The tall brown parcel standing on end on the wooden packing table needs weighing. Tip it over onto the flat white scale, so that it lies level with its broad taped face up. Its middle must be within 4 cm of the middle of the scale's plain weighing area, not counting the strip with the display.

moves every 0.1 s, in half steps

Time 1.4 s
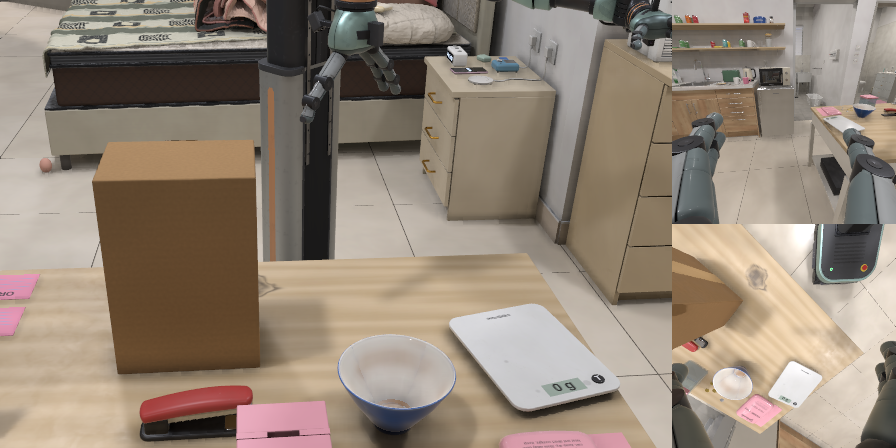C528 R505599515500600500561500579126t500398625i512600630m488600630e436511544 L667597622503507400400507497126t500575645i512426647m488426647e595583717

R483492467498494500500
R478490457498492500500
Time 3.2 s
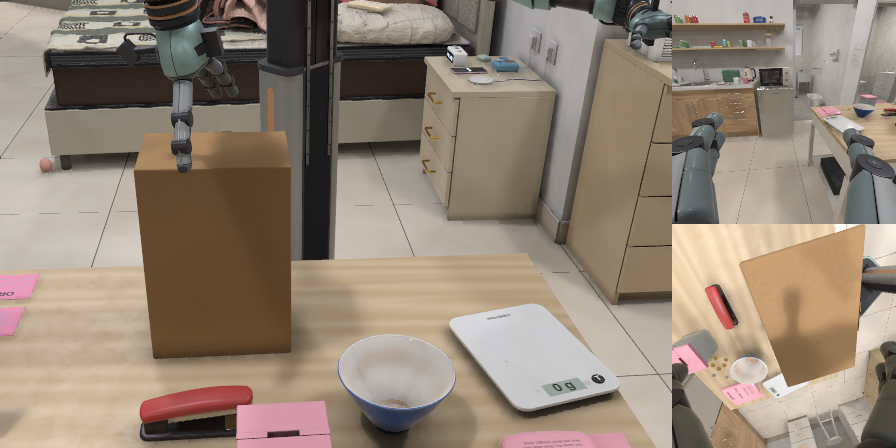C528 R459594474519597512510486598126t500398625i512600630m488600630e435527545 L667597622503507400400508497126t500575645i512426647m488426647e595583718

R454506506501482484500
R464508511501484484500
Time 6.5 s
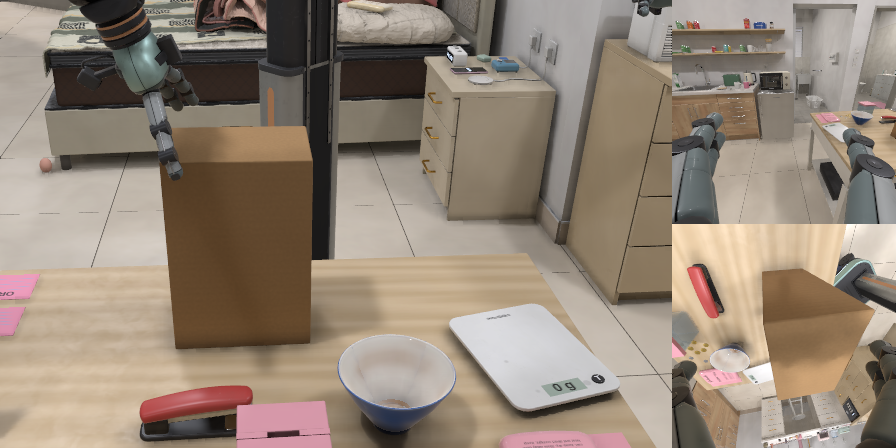C528 R450598480534592517489486598126t500404631i512592634m488592634e438524547 L667581622503507400400508497126t500575645i512426647m488426647e595566717

R544504542504502492500t500499500i500499501m500499501
R552508548508502490500t500502501i500497502m500497502
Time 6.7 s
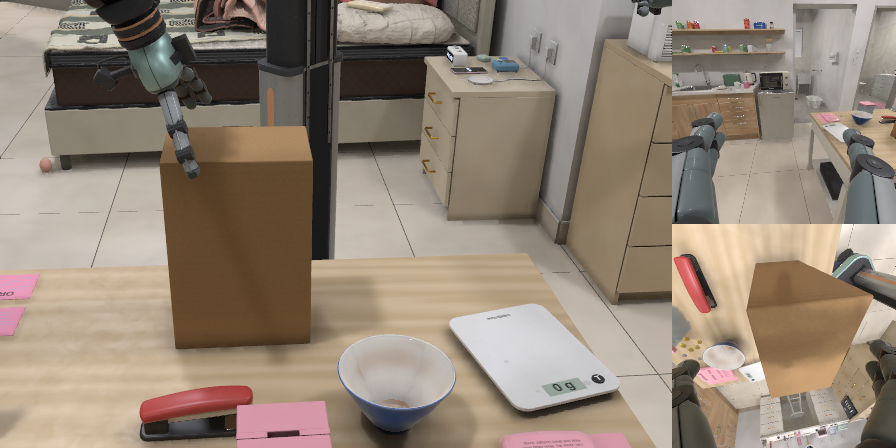C528 R455599484536591518489485598126t500405632i512592634m488592634e433520549 L667581622503507400400508497126t500575645i512426647m488426647e595566717

R548516546510502490500t500502502i500499500m500499500
R541522538508502490500
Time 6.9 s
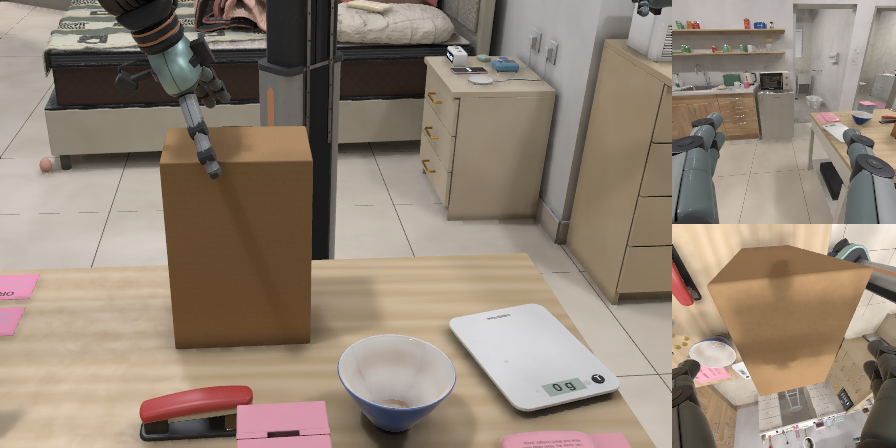C528 R461600488539590521489481598126t500406632i512591635m488591635e431518550 L667581622503507400400508497126t500575645i512426647m488426647e595566717

R527530527i500501499m500501499
R511532516
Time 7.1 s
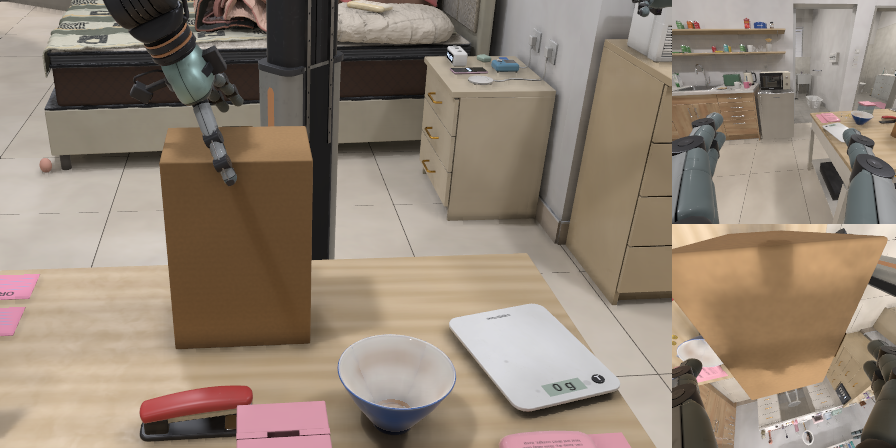C528 R464604491541588523489480597126t500406634i512591635m488591635e431521551 L667581622503507400400508497126t500575645i512426647m488426647e595566717

R504528508
R500520504
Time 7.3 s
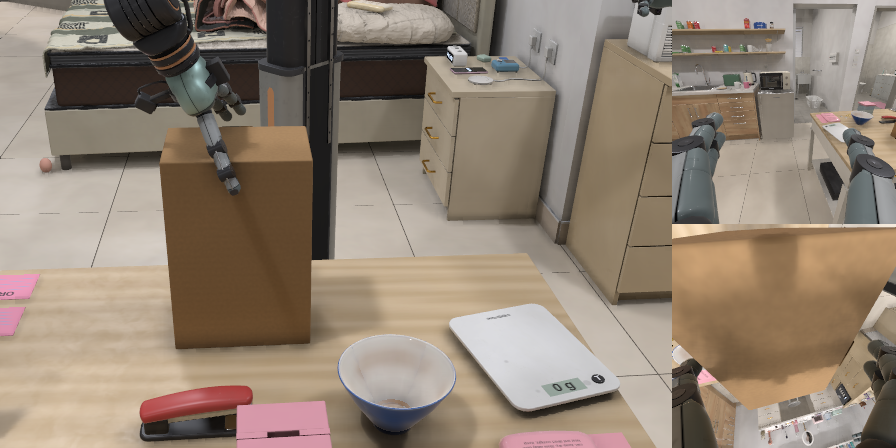C528 R465608492542588523489480597126t500407634i512591635m488591635e432525552 L667581622503507400400508497126t500575645i512426647m488426647e595566717

R500510504
Ri500501500m500501500
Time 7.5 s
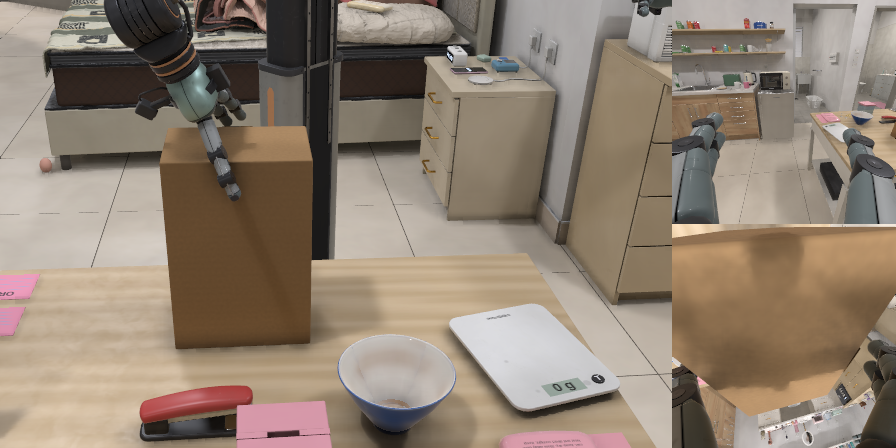C528 R465609492542588523489479597126t500407634i512591635m488591635e432527552 L667581622503507400400508497126t500575645i512426647m488426647e595566717

hold
hold
hold
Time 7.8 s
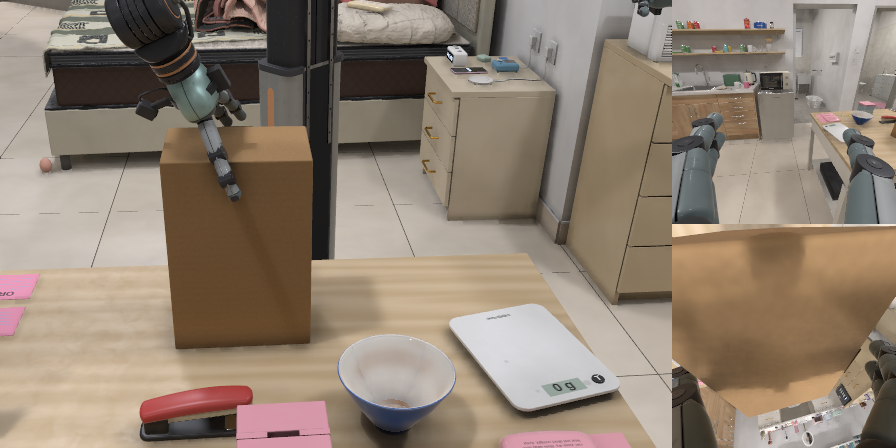C528 R465609492542588523489480597126t500407634i512592635m488592635e432527552 L667581622503507400400508497126t500575645i512426647m488426647e595566717

hold
R500494504
R500494506
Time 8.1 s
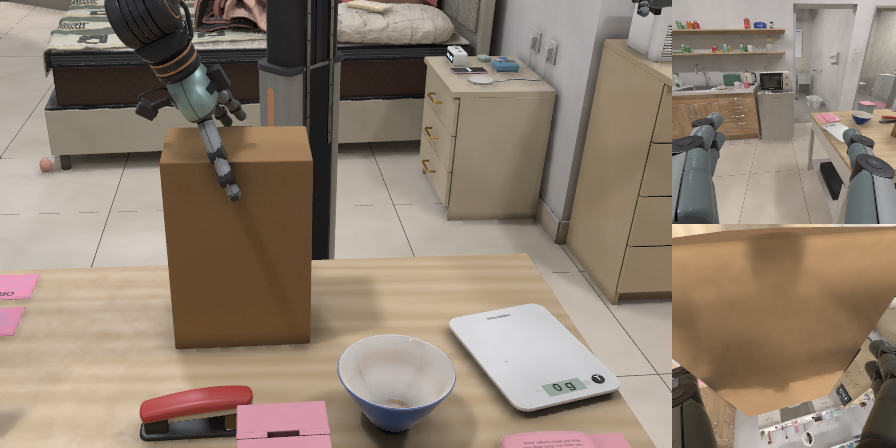C528 R465609492542588523489480597126t500407634i512592635m488592635e432526552 L667581622503507400400508497126t500575645i512426647m488426647e595566717

hold
hold
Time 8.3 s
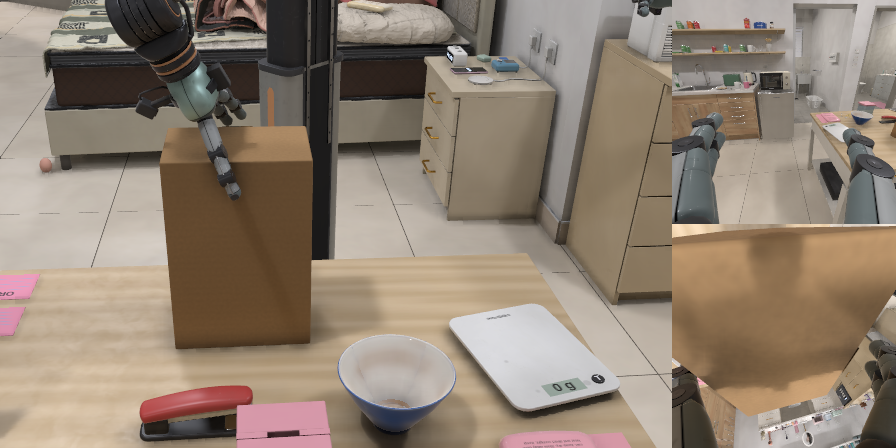C528 R465609493541588523489480597126t500407634i512592635m488592635e432525552 L667581622503507400400508497126t500575645i512426647m488426647e595566717

hold
Rt500507505i500495504m500495504
hold
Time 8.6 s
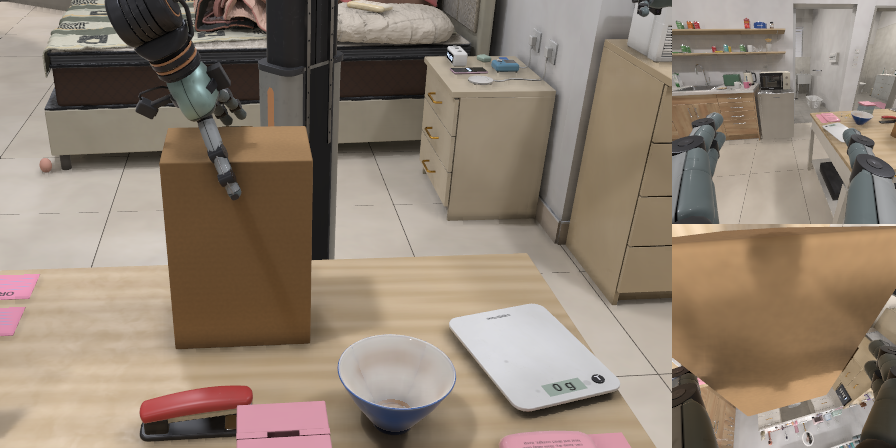C528 R465609493541588523489480597126t500407634i512592635m488592635e432526552 L667581622503507400400508497126t500575645i512426647m488426647e595566717

Rt500507505i500494504m500494504
Rt500506504i500494504m500494504
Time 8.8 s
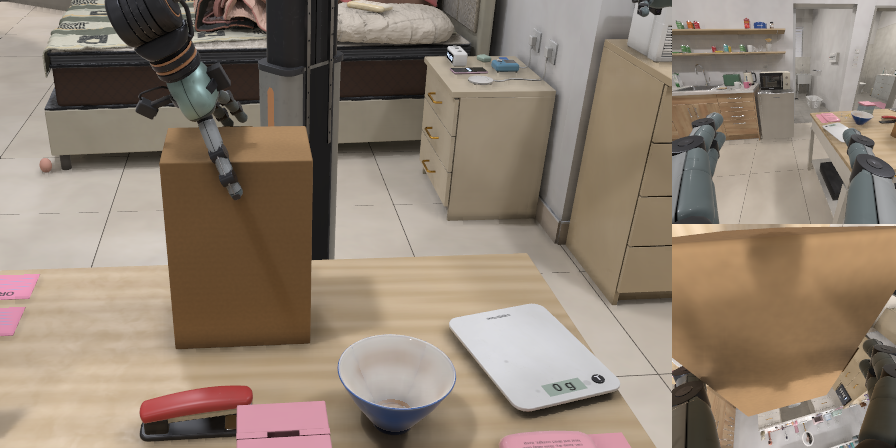C528 R465609492541588523489480597126t500413638i512587638m488587638e432526552 L667581622503507400400508497126t500575645i512426647m488426647e595566717

Rt500501500i500494504m500494504
Ri500495503m500495503
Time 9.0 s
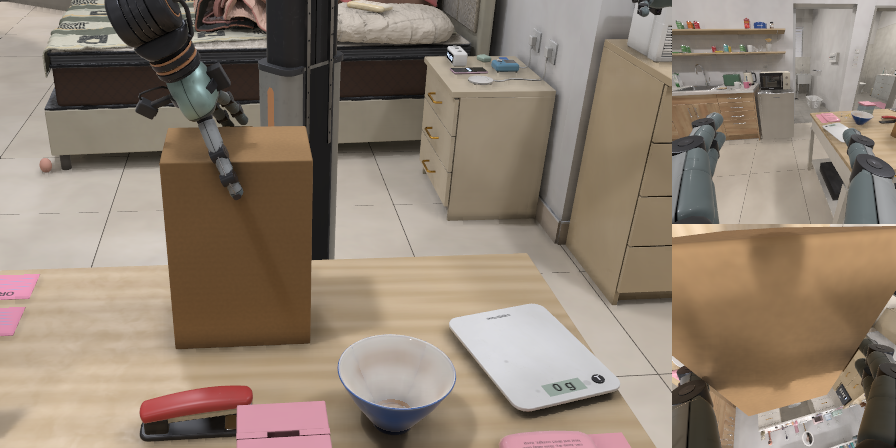C528 R465609492542588523489480597126t500415639i512584641m488584641e432526552 L667581622503507400400508497126t500575645i512426647m488426647e595566717

R500496504i500495503m500495503
Rt500498499i500495503m500495503
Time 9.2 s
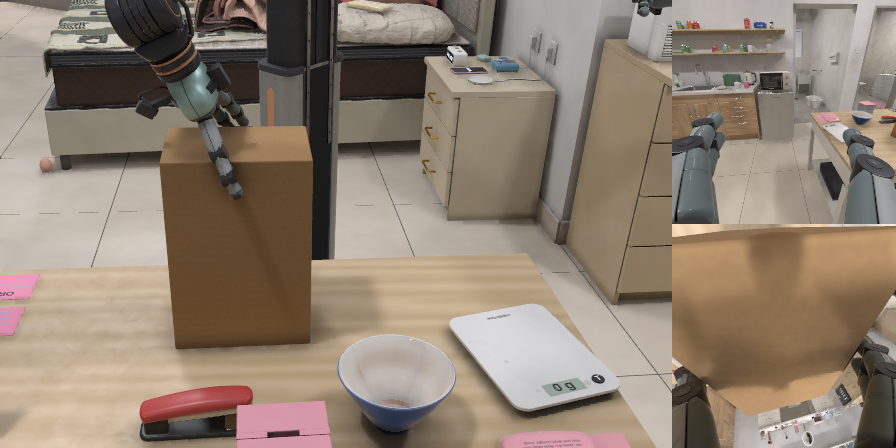C528 R465609492542588523489480597126t500414638i512581642m488581642e432526552 L667581622503507400400508497126t500575645i512426647m488426647e595566717

hold
Ri500496502m500496502
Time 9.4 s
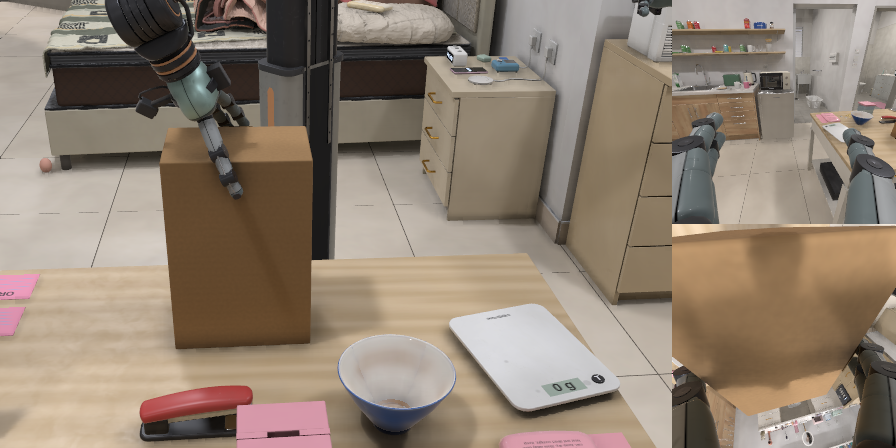C528 R465609493541588523489480597126t500413638i512578644m488578644e432526552 L667581622503507400400508497126t500575645i512426647m488426647e595566717

Ri500495502m500495502
Ri500500501m500496502
Ri500501500
Rt500503502i500499500m500496501
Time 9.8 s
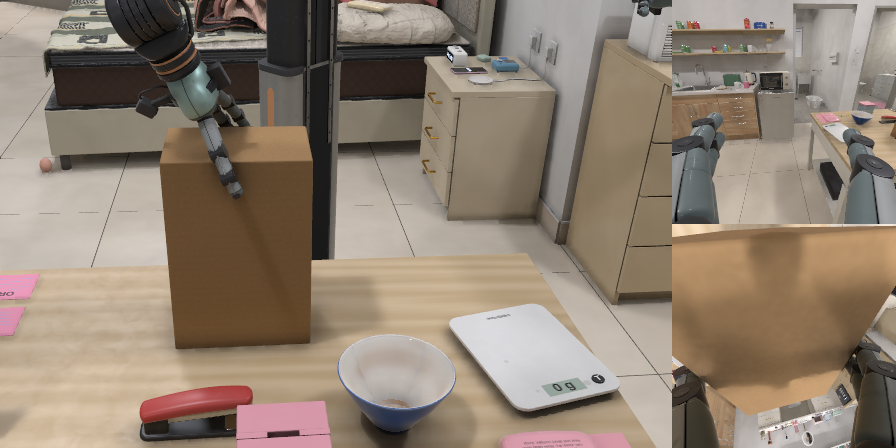C528 R465609493541588523489480597126t500413638i512578645m488575646e432525552 L667581622503507400400508497126t500575645i512426647m488426647e595566717

Rt500511506i500491503m500489504
Rt500521509i500483505m500481505
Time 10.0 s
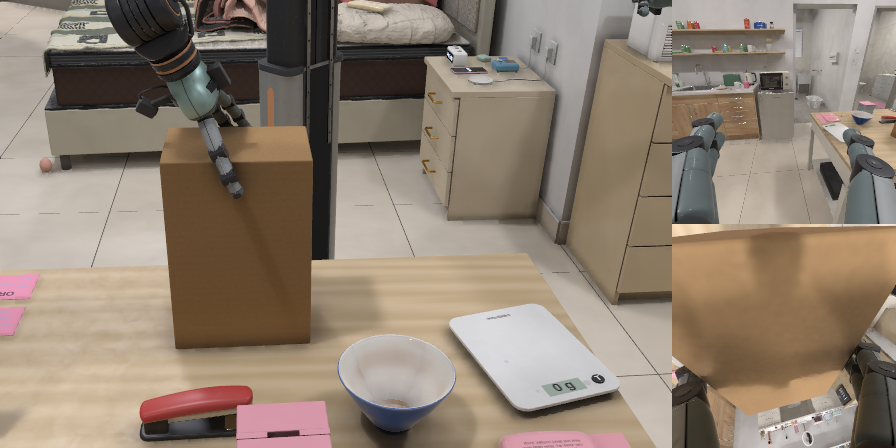C528 R465609493541588523489480597126t500416640i512576645m488573646e432525552 L667581622503507400400508497126t500575645i512426647m488426647e595566717

Rt500529509i500476506m500472506
Ri500477506m500472506
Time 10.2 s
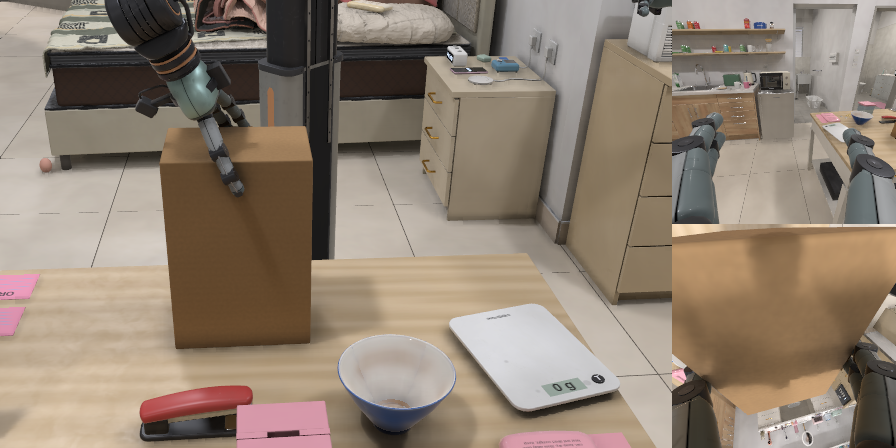C528 R465608493541588523489480597126t500424643i512573646m488572647e432525552 L667581622503507400400508497126t500575645i512426647m488426647e595566717

Rt500524507i500473507m500467504
Ri500472507m500466504
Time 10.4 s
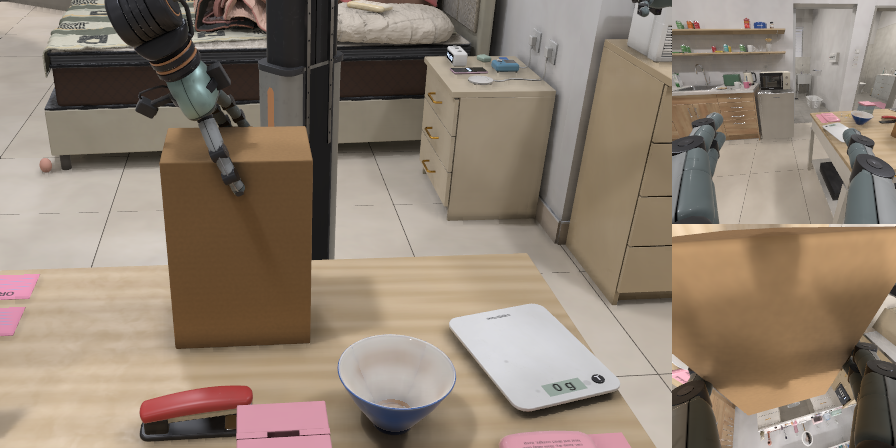C528 R465608493541588524489479597126t500426644i512572646m488571647e432526552 L667581622503507400400508497126t500575645i512426647m488426647e595566717

hold
hold
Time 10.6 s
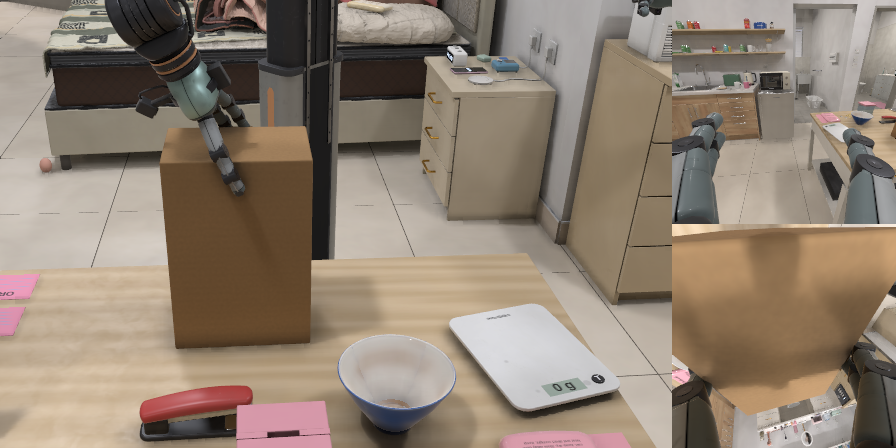C528 R465608493541588524489479597126t500425644i512571647m488570647e432526552 L667581622503507400400508497126t500575645i512426647m488426647e595566717

R500496502
R498492502
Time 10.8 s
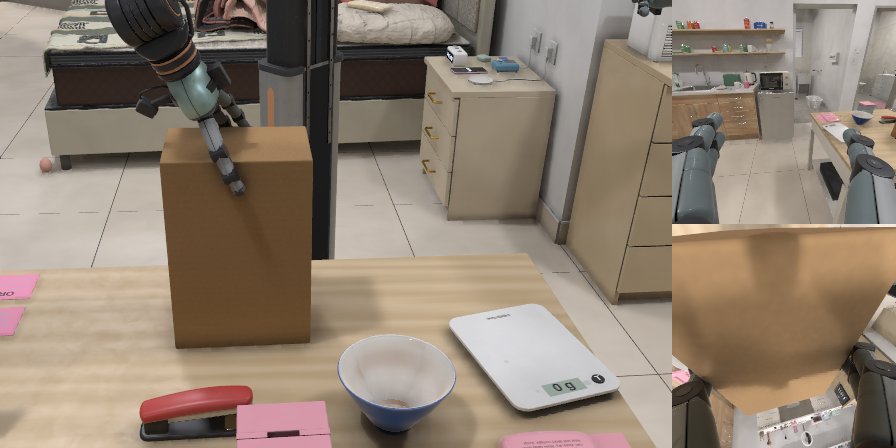C528 R465608493541588524489479597126t500425644i512571647m488570647e432526552 L667581622503507400400508497126t500575645i512426647m488426647e595566717

R498488502
R500482500
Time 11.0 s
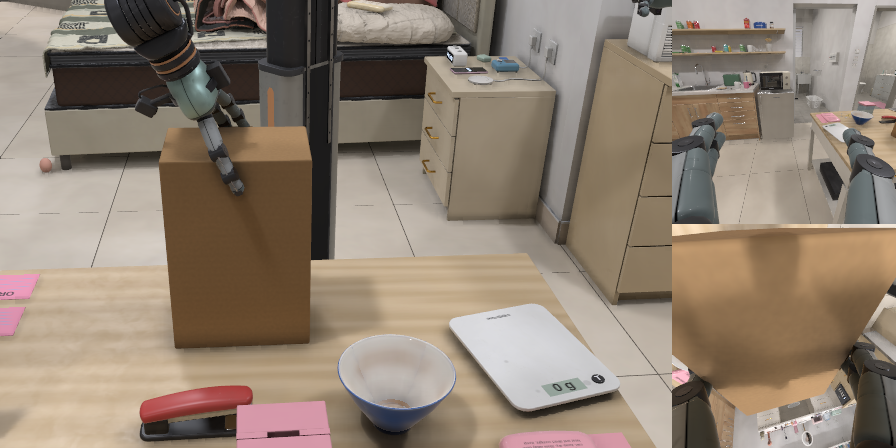C528 R465608493541588524489479597126t500425643i512571647m488570647e431524552 L667581622503507400400508497126t500575645i512426647m488426647e595566717

R500474502
R500468502
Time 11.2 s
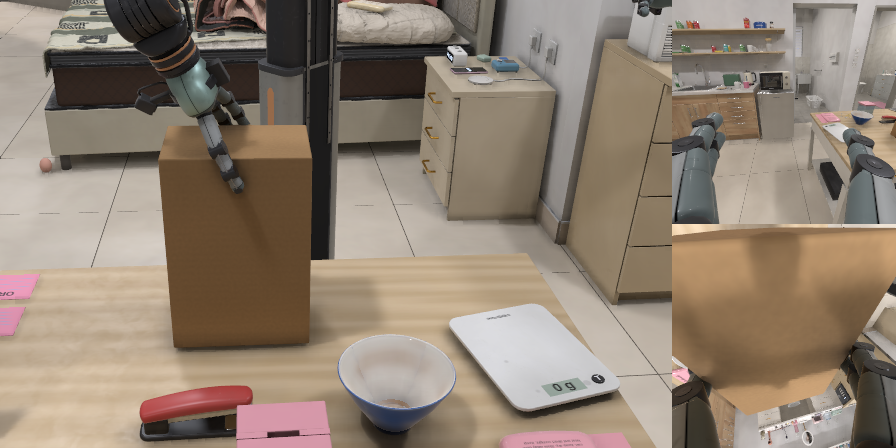C528 R465607492541588523489479597126t500425643i512571647m488569647e430522551 L667581621503507400400508497126t500575645i512426647m488426647e595566718

R498462504
R500464504
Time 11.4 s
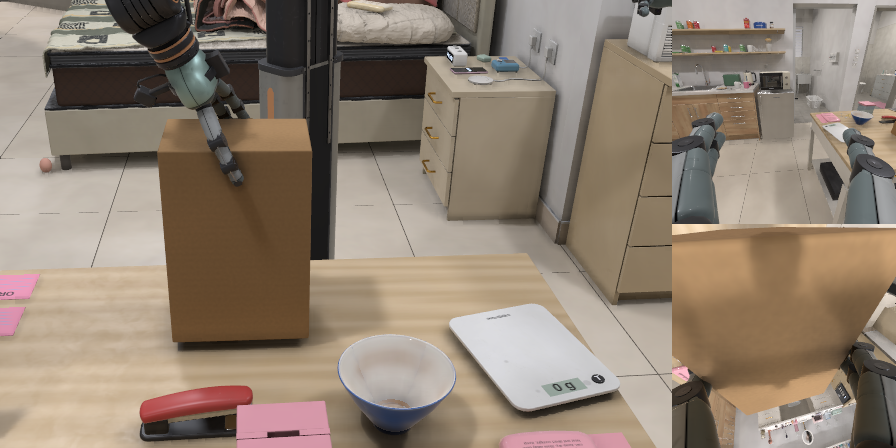C528 R465605492542588523489479597126t500424643i512571647m488569647e430517550 L667581622503507400400508497126t500575645i512426647m488426647e595566718

R500476504t500522507i500475506
hold
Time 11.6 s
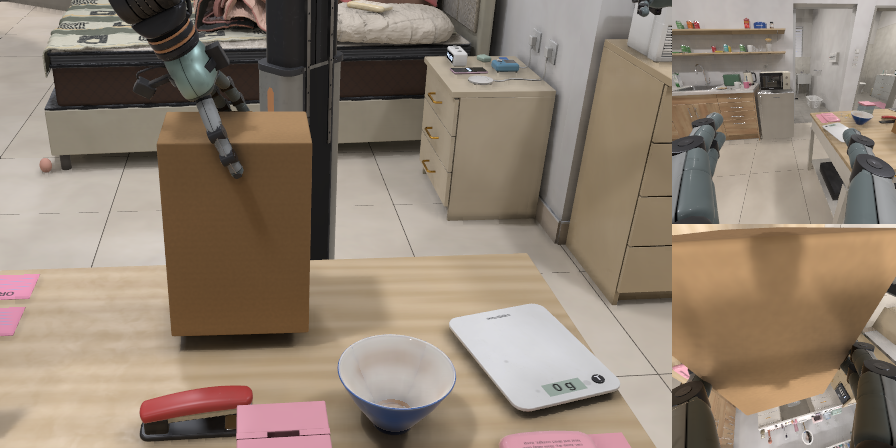C528 R465602492541588523489480597126t500424643i512571647m488569647e430513549 L667581622503507400400508497126t500575645i512426647m488426647e595566718

hold
hold
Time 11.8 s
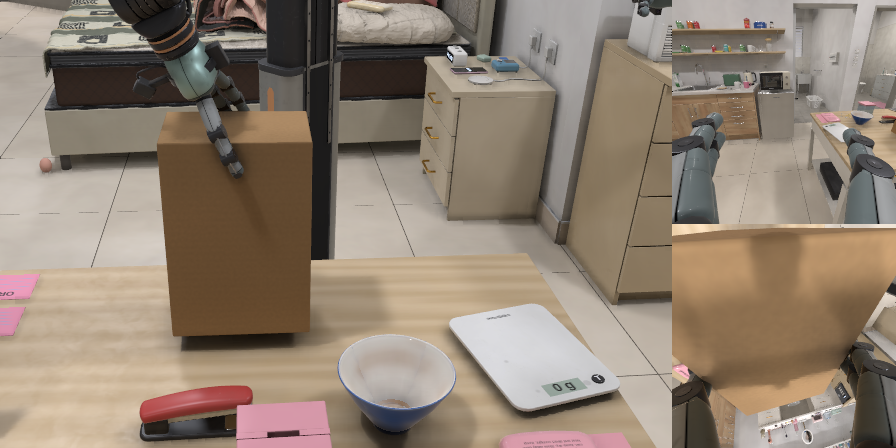C528 R465602492541588523489480597126t500424643i512571647m488569647e430513549 L667581622503507400400508497126t500575645i512426647m488426647e595566718

hold
R500490508
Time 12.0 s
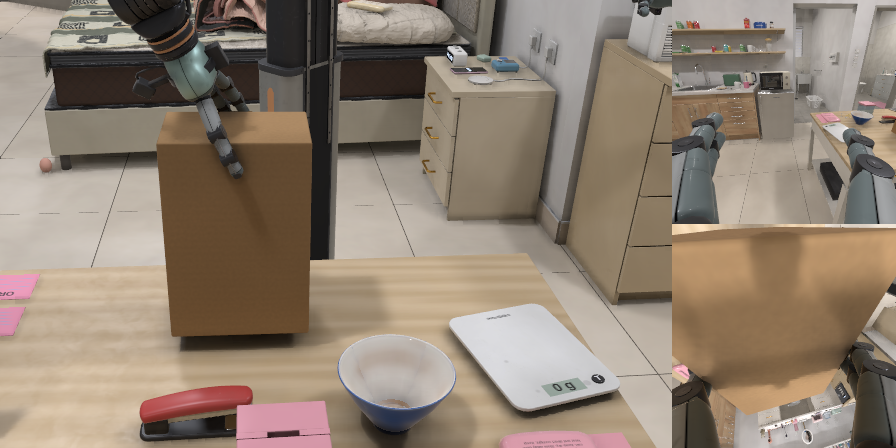C528 R465602492541588523489480597126t500424643i512571647m488569647e430513549 L667581622503507400400508497126t500575645i512426647m488426647e595566718

hold
Rt500521507m500467504
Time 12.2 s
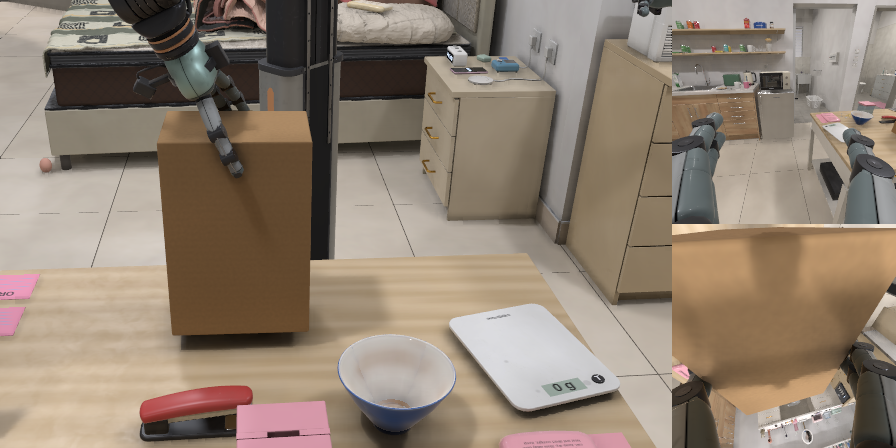C528 R465602493541588523489479597126t500424643i512571647m488569647e430512549 L667581622503507400400508497126t500575645i512426647m488426647e595566718

hold
hold
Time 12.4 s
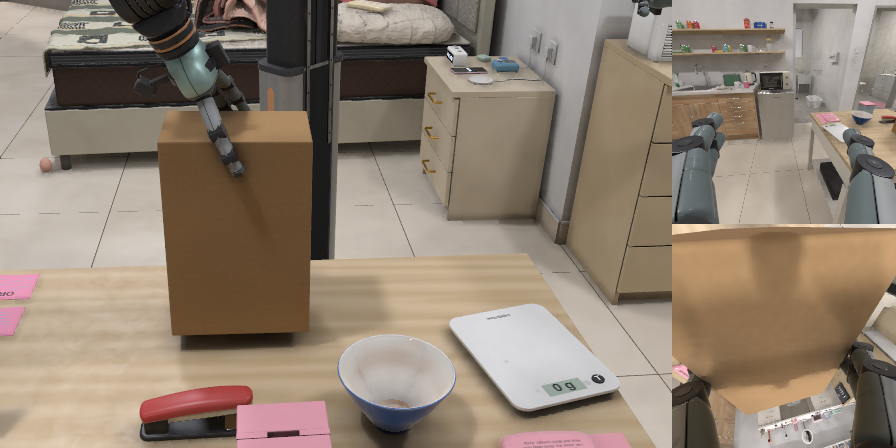C528 R465602493542588523489480597126t500424643i512571647m488569647e430512549 L667581622503507400400508497126t500575645i512426647m488426647e595566718

R506492502
R514492503
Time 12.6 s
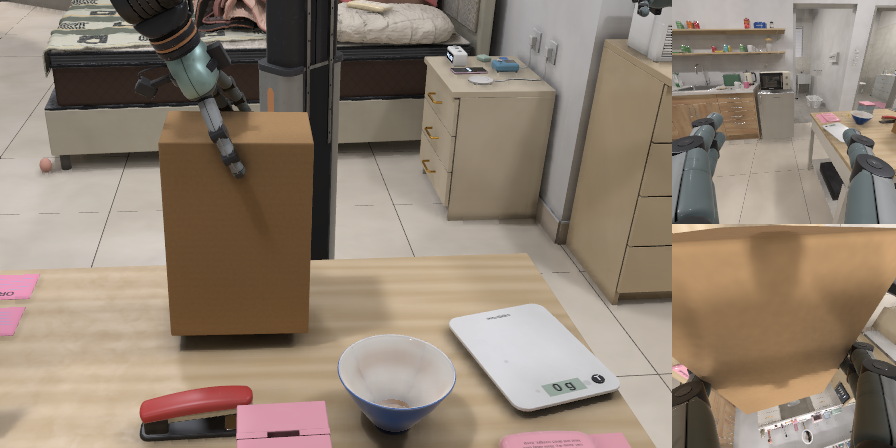C528 R466602492542588523489480597126t500424643i512571647m488569647e430513549 L667581622503507400400508497126t500575645i512426647m488426647e595566718

R524490501
R532488501
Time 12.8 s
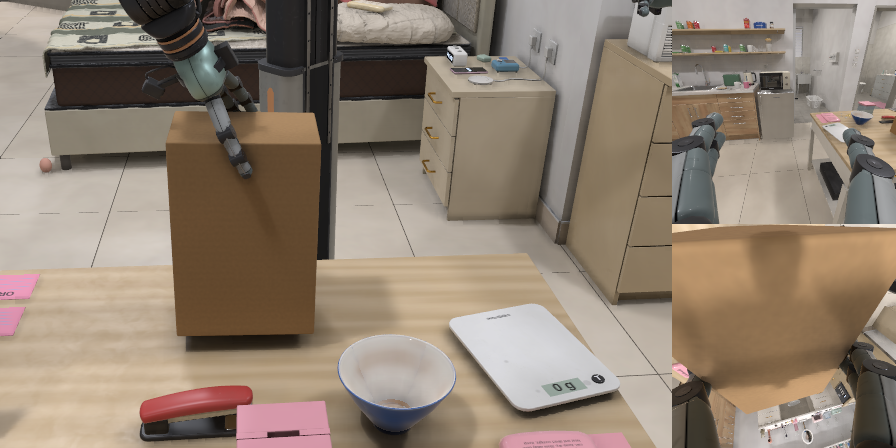C528 R469602492541588523489479597126t500424643i512571648m488569647e430515550 L667581622503507400400508497126t500575645i512426647m488426647e595566717

R542488502498502500500
R550488502
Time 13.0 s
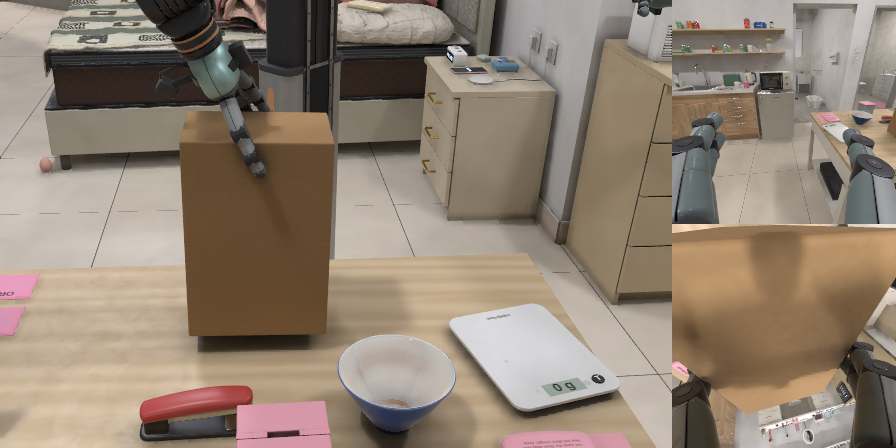C528 R473601492541588523490480597126t500423643i512571648m488569647e430517550 L667581622503507400400508497126t500575645i512426647m488426647e595566717

R558486504500504500500t500520507m500466504
R570486509500504498500
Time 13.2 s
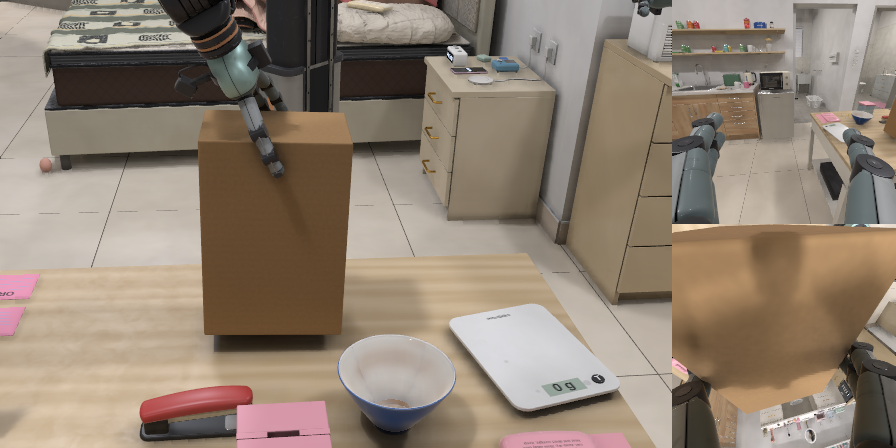C528 R480601492542588522491479597126t500423643i512571648m488569647e431520550 L667581622503507400400508497126t500575645i512426647m488426647e595566717

R577484515500506498500
R583484519498506500500
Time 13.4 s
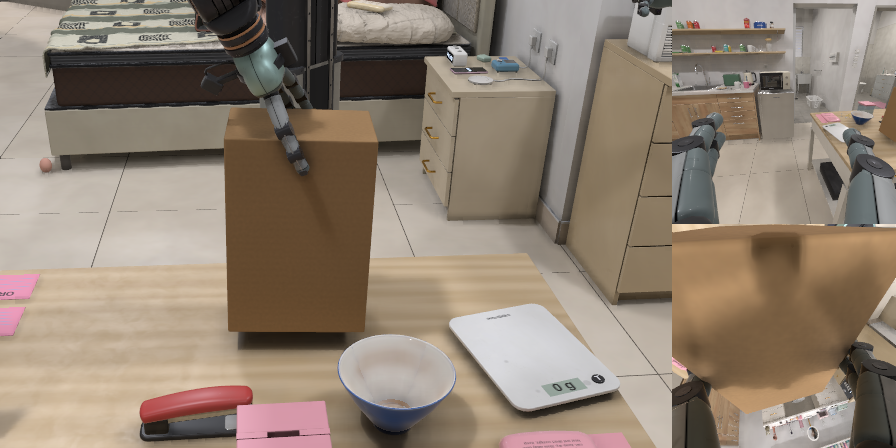C528 R489600493543588522494479598126t500423643i512570648m488569647e433523550 L667581622503507400400508497126t500575645i512426647m488426647e595566718

R585484523498506500500
R585484527500508498500
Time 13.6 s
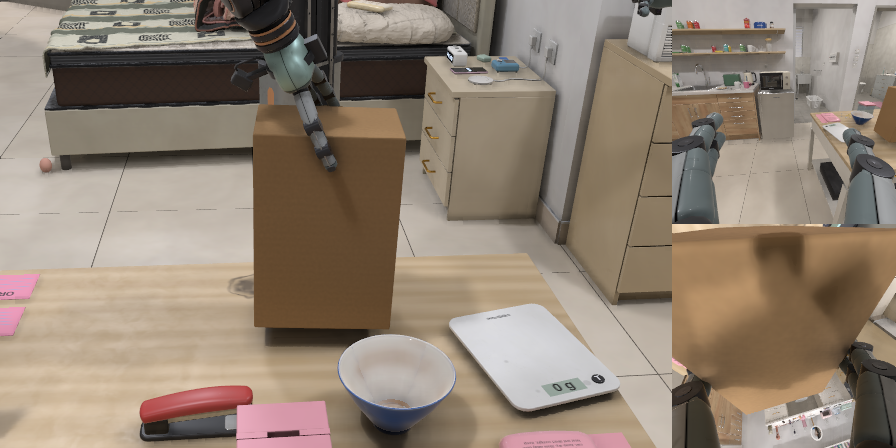C528 R496600495543588520495480598126t500423643i512570648m488569647e434526550 L667581622503507400400508497126t500575645i512426647m488426647e595566718

R587484529500508498500
R587484531500508498500
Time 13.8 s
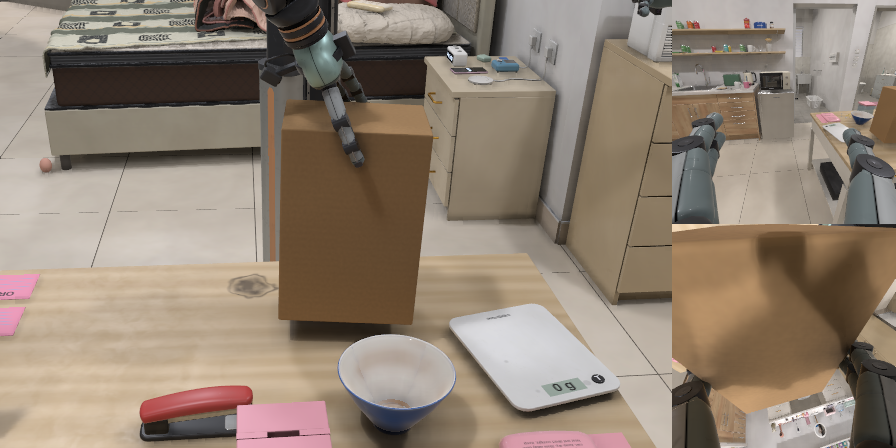C528 R508599498544588519499479598126t500423643i512570648m488569647e436531551 L667581622503507400400508497126t500575645i512426647m488426647e595566718

R585484533500510498500
R583486535500510500500
